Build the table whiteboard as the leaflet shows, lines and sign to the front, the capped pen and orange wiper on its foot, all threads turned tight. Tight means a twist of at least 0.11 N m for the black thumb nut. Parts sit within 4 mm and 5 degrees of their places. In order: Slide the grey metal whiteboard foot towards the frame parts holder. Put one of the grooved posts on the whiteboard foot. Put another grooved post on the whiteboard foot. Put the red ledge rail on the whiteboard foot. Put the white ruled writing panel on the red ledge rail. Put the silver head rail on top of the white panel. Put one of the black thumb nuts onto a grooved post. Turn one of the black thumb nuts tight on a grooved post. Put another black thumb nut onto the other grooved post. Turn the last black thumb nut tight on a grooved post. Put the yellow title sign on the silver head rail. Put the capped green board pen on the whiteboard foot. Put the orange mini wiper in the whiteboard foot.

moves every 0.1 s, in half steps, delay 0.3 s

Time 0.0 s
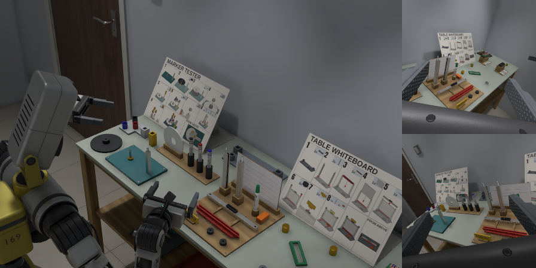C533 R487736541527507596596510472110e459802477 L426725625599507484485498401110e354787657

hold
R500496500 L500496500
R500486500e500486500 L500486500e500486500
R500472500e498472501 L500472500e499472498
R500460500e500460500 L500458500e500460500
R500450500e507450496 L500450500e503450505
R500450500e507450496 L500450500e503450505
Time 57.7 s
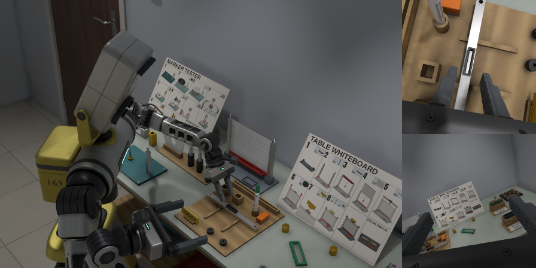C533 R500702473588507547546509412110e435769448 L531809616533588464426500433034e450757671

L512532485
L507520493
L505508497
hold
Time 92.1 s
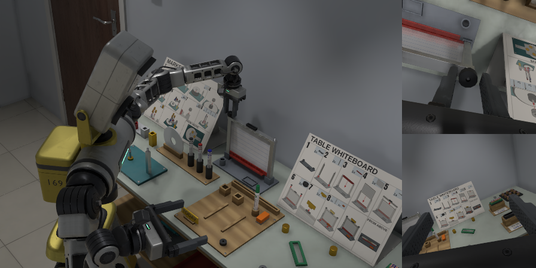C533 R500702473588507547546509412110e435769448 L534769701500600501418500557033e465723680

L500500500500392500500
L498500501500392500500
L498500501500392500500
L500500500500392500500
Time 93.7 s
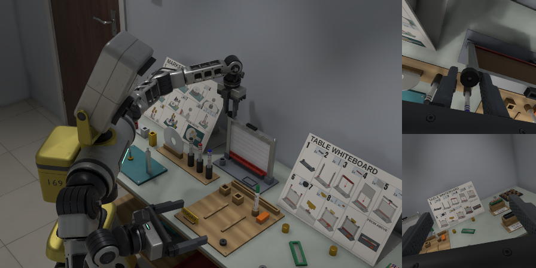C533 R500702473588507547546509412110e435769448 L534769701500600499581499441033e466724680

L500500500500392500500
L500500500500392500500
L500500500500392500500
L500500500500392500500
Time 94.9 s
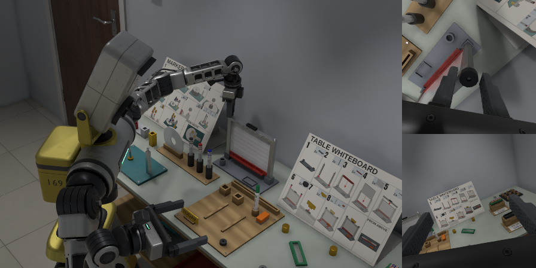C533 R500702473588507547546509412110e435769448 L534769701500600500530500595033e466725679

hold
L498500501500508500495
L500500500500546500500
L500500500500586500500
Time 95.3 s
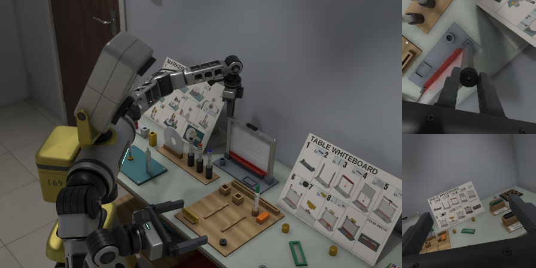C533 R500702473588507547546509412110e435769448 L534769701500600500530500595025e466725679

L500500500500604500500
L500500500500608500500
L500500500500608500500
L500500500500608500500
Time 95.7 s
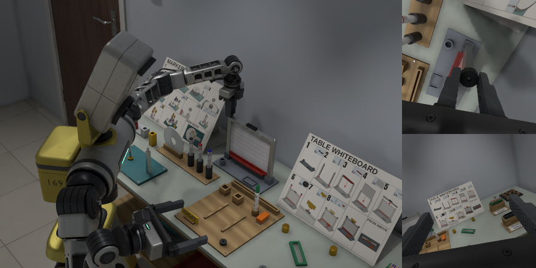C533 R500702473588507547546509412110e435769448 L534769701501600500574499567025e466724679

L499500498500608500500
L497500499500608500500
L498500501500608500500
L500500500501608502500
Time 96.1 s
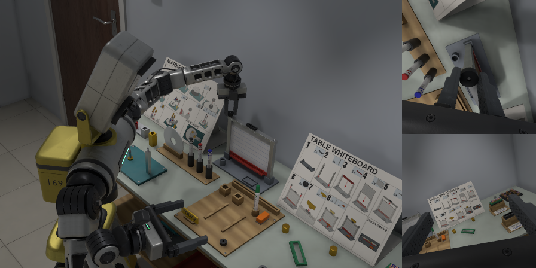C533 R500702473588507547546509412110e435769448 L534769701501600500600499503025e465724679

L500500500501608502500
L500500500501608502500
L498500501500608500500
L498500501500608500500
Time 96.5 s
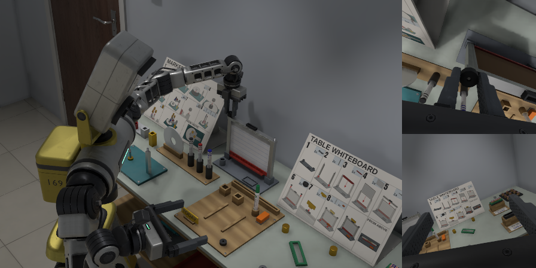C533 R500702473588507547546509412110e435769448 L534769701500600500572499430025e465724680

L498500501500608500500
L500500500501608502500
L500500500501608502500
L500500500500608500500
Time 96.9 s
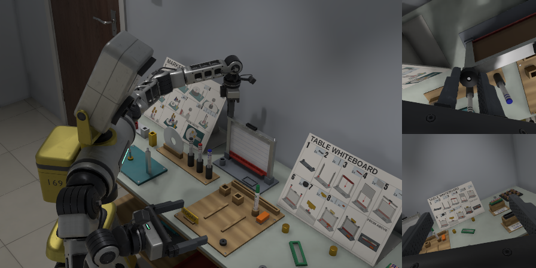C533 R500702473588507547546509412110e435769448 L534769701500600499490499401025e466723680

L500500500500608500500
L500500500500608500500
L500500500500608500500
L498500501500608500500
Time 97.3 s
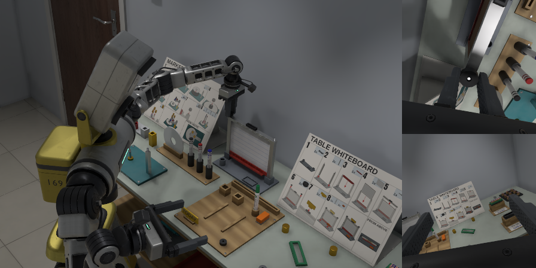C533 R500702473588507547546509412110e435769448 L534769701500600500421500438025e466723679

L498500501500608500500
L499500498500608500500
L499500498501608502500
L500500500501602502500
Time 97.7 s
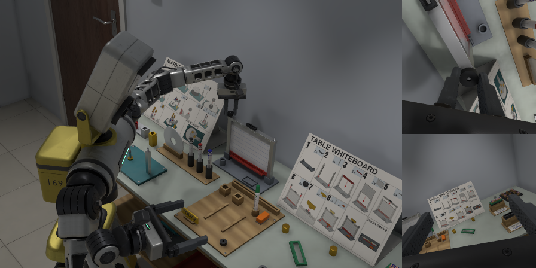C533 R500702473588507547546509412110e435769448 L534769701500600500401500514025e465723680

L500500500501564502500
L498500501501524502500
hold
hold
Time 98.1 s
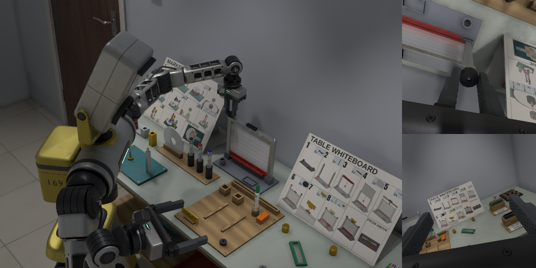C533 R500702473588507547546509412110e435769448 L534769701500600501431500573025e465722680

L500498500500498500510
L500498500500500500508
L500500500500492500500
L500502500501456502500
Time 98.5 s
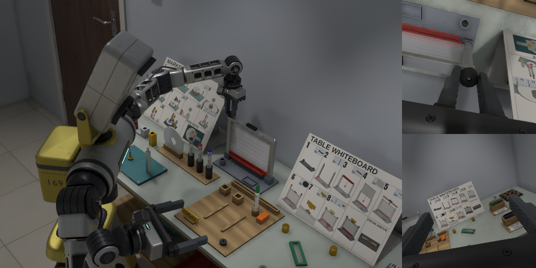C533 R500702473588507547546509412110e435769448 L534769701500600501433500574028e465722680

L500500500500416500500
L500500500500396500500
L500500500500392500500
L502500499500392500500
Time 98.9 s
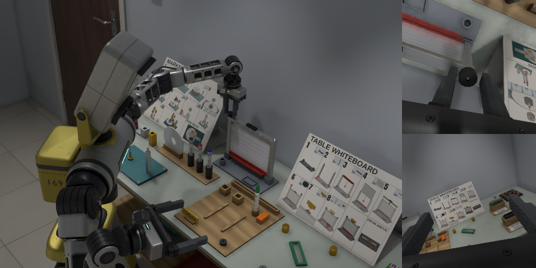C533 R500702473588507547546509412110e435769448 L534769701500600501413500549033e465723680

L499500498500392500500
L499500498500392500500
L500500500500392500500
L500500500500392500500
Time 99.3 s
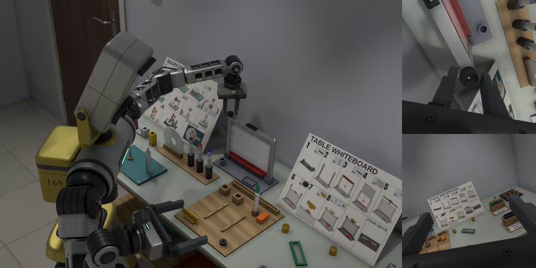C533 R500702473588507547546509412110e435769448 L534769701499600500404499471033e466723679

L500500500500392500500
L500500500500392500500
L500500500500392500500
L500500500502392499500
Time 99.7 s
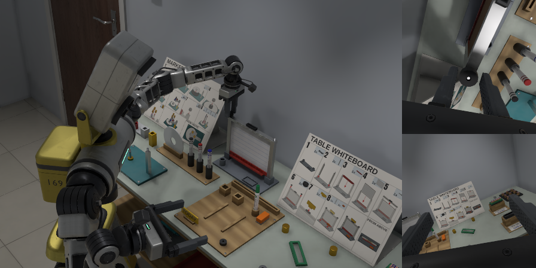C533 R500702473588507547546509412110e435769448 L534769701499600500454499411033e466723679

L500500500502392499500
L500500500500392500500
L501500502500392500500
L500500500500392500500
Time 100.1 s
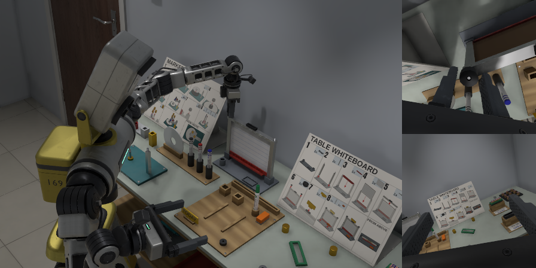C533 R500702473588507547546509412110e435769448 L534769701500600500523500403033e466724679

L500500500500392500500
L500500500500392500500
L500500500500392500500
L500500500500392500500
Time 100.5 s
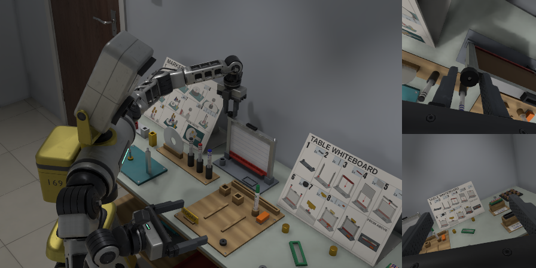C533 R500702473588507547546509412110e435769448 L534769701500600500586500449033e466724679

L500500500500392500500
L500500500500392500500
L500500500500392500500
L500500500500392500500
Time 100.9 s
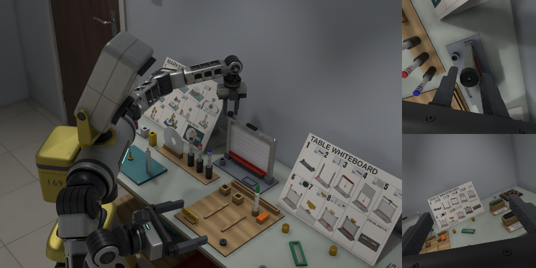C533 R500702473588507547546509412110e435769448 L534769701500600500593500536033e466724679

L500500500500398500500
L500500500500436500500
hold
L500500500500496500500
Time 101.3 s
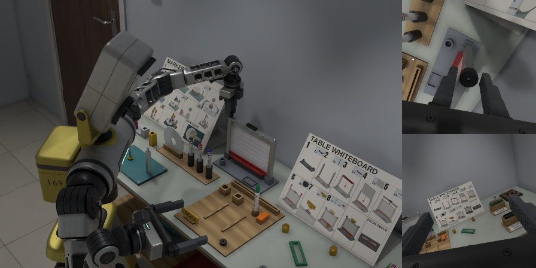C533 R500702473588507547546509412110e435769448 L534769701500600500540500592033e466725679

hold
hold
L500500500500502500488
hold
